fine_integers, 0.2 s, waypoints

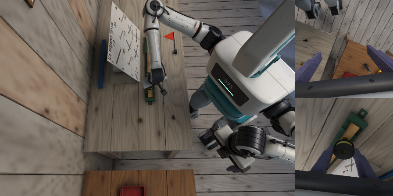R 375 -293 83, -3 -34 -94, 100 -10 0, 57. L 360 200 322, 0 0 -100, 0 100 0, 128. Base. Camera 610 148 1074, -17 -35 -92, -86 51 -4
37456,-29255,8305,21377,19341,-3744,5651,35959,20018,32154,-22,31406,1,12800,0,0,0

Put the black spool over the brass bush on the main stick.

37485,-29255,6973,21392,19345,-3731,4683,35966,20018,32143,-22,31407,0,12800,3,-10,3
